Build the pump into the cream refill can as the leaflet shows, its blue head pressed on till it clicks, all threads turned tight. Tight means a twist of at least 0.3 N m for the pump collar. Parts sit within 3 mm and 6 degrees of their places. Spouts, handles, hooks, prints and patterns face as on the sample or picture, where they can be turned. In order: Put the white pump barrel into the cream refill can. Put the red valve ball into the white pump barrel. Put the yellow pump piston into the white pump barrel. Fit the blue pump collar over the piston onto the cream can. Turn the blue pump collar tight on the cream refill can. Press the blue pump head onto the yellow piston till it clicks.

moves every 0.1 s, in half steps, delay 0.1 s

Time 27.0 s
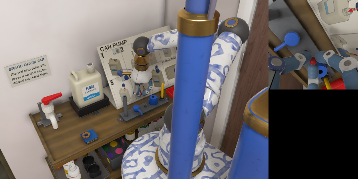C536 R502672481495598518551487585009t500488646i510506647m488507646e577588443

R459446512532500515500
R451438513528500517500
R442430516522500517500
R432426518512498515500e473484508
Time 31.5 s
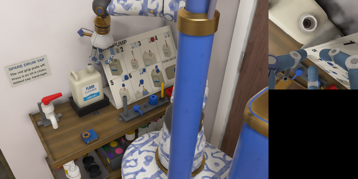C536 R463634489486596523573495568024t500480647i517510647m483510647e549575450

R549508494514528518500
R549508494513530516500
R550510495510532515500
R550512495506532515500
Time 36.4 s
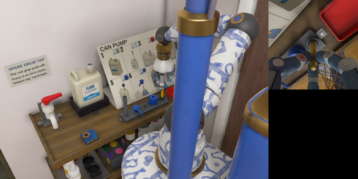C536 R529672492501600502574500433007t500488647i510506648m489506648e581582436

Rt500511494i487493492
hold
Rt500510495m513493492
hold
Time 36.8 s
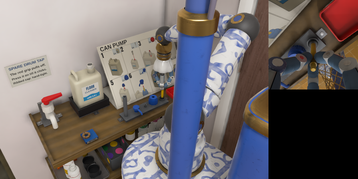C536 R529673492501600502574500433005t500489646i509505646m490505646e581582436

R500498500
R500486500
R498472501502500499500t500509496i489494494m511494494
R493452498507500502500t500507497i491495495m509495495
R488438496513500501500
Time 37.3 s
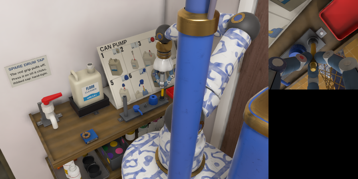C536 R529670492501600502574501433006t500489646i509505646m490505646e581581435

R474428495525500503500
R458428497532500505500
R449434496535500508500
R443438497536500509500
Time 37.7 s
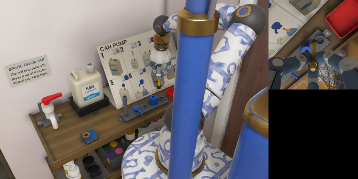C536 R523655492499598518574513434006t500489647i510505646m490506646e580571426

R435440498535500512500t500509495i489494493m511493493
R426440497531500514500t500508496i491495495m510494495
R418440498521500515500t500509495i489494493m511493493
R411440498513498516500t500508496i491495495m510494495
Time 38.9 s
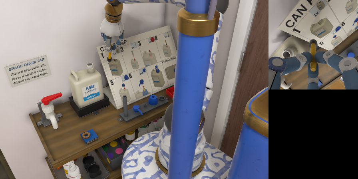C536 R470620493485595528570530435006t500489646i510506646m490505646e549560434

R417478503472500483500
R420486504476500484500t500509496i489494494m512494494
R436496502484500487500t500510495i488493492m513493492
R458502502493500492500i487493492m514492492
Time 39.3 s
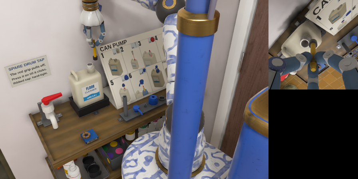C536 R453615493496600507572507431006t500489646i509505646m490505646e522570447

R481502501497500497500t500510495
hold
hold
hold
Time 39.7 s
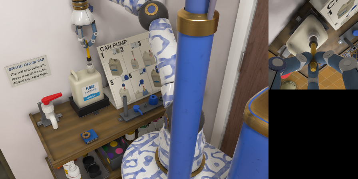C536 R448616493500600502572501431005t500489646i509505646m490505646e513574448

hold
hold
R502510499t500516491i480489487m520488486
R502522499499500503500t500522487i474485480m527485479
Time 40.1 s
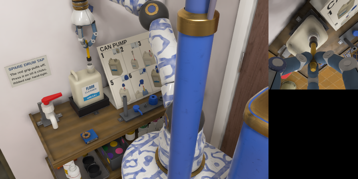C536 R448616493500600502572502431005t500489646i509505646m490505646e513574448

R501524502t500522486i474485479m527484478
R501522502498500501500i474485479
R500522500
R500524500
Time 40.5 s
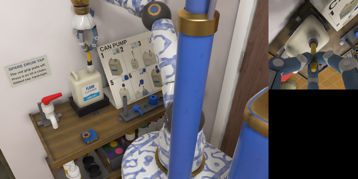C536 R448621493499600502572502431004t500491646i509505646m490505646e515575450

R500528500
R501538502
R501544502
R501544502
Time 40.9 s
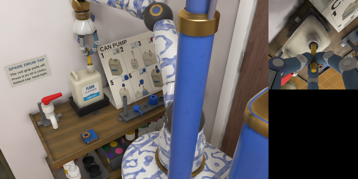C536 R448627493499600501572502431004t500491645i509505646m491505646e517576451

R501544502
R501544502
R501538502
R501532502e504504505
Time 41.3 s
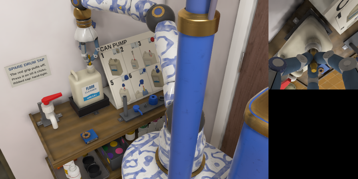C536 R448634493499600501572502431004t500491645i509505646m491505646e518579453

R501528502e503502503
R501526502
hold
hold
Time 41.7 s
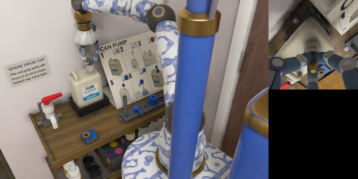C536 R448637493498600502572502431004t500490645i508505645m490504645e519579453

R501518504
R501510504
R501504504
R501500504
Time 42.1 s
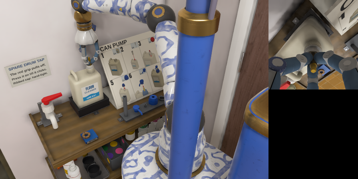C536 R448636493499600501572502431004t500490645i509505645m490505645e519579453

hold
hold
hold
hold
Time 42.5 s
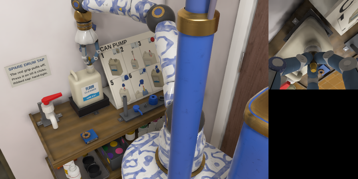C536 R448636494499600501572502431004t500490645i509505645m490505645e519579453

hold
hold
hold
hold
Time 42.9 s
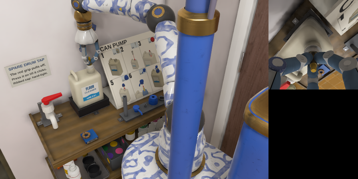C536 R448636494499600501572502431004t500490645i509505645m490505645e519579453

hold
hold
hold
hold
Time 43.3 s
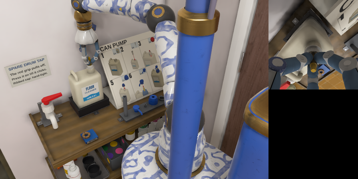C536 R448636493499600501572502431004t500490645i509505645m490505645e519579453

hold
hold
hold
hold
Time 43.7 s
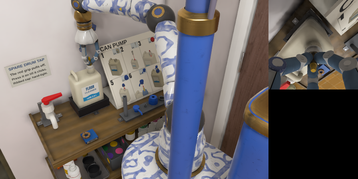C536 R448636493499600501572502431004t500490645i509505645m490505645e519579453

Rt500515492i481489487m520489487
Rt500504498i494496497m506496497
Rt500499500i501500500m499500500
Rt500499500i501501500m499500500
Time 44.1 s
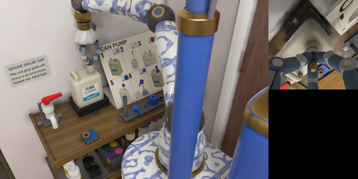C536 R448636493499600501572502431006t500489646i509505646m490505646e519579453

Rt500499499i501501499m499501499
Rt500498499i502501499m499501499
Rt500496500i503502500m497502500
Ri503502500m497502500
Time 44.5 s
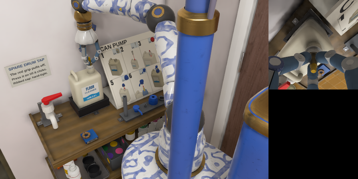C536 R448636494499600501572501431010t500487645i511507645m487506646e519579453

Ri502501500m498501500
Rt500498500i502501500m499501500
R500496500t500498501i502501501
R500484500t500498501m499501501
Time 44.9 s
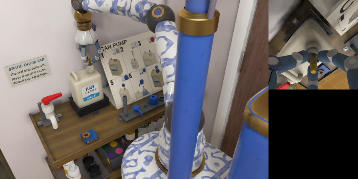C536 R448636494499600501572501431017t500484646i514508645m485508646e519579453

R500472500
R499464498t500499500
R504462499501500502500t500496500i503502500m497502500
R518466502504500505500t500491500i508504500m492505500
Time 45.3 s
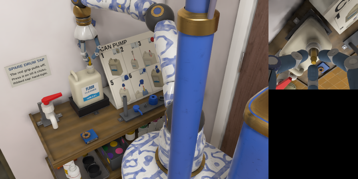C536 R448630494499600501572502431020t500482647i515509646m484509647e518578452

R535476506509502507500t500487500i512506500m489507500
R555488504518506512500e587454470
R570500503526508518500
R577512498529508519500
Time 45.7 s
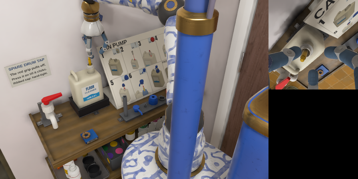C536 R456627495492599511570514430044t500469647i526515646m474515647e528572449

R571524496529508519500
R568534493531508518500
R572542491530510516500
R580554490524512512500
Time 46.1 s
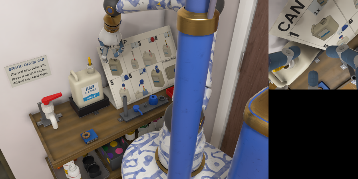C536 R469631495482593531564535431047t500468647i527515646m473516647e551562436

R582564489517514506500
R581570487510514503500e520478447
R578570486502514499500e511486468
R577572489489514494500e514504497
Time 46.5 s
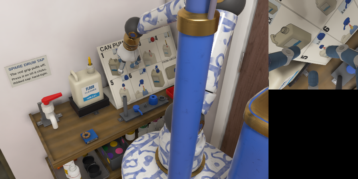C536 R488645492481587546554548431047t500468647i527515646m473516647e560556422

R572572491479514491500
R562566493472512489500
R554558494469510486500
R547552494467508487500
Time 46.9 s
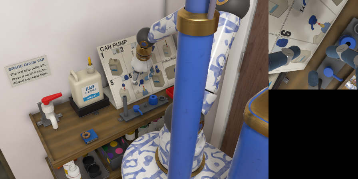C536 R503660490490594534550534420047t500468647i527515646m473516647e564559425

R545552493465506488500
R546554492466506490500
R543552494471506492500
R535540497478504494500
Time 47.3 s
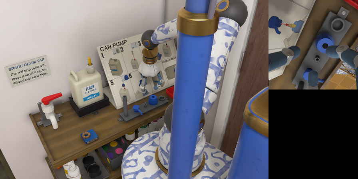C536 R514672488499599510547510412047t500468647i527515646m473516647e568570435

R523526498488502496500
R512512497
hold
R500500500
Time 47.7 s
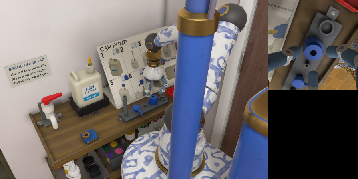C536 R518677487501600502546501411047t500468647i527515646m473516647e571575439

hold
R500502500
R500508500
R498518501498500501500
R498528501
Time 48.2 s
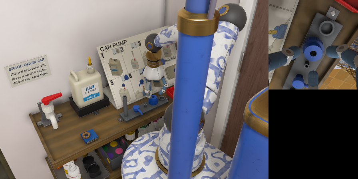C536 R518678487501600502546502411047t500468647i527515646m473516647e570576439

R500532500
R500526500
R500516500
R500508500
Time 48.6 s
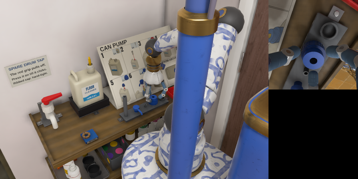C536 R518684487501600501546501411047t500468647i527515646m473516647e570579442

hold
hold
Rt500503500i498499500m503498500
Rt500505500i496498500m504497500
Rm504497500
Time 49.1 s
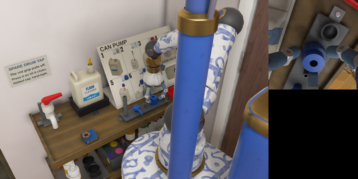C536 R518685487501600502546501411046t500469647i527515646m473515647e570580443

Rt500505500i496498500m504498500
Rt500505500i496498500m505498500
Rt500505500i496498500m505498500
Rt500505500i496498500m504497500
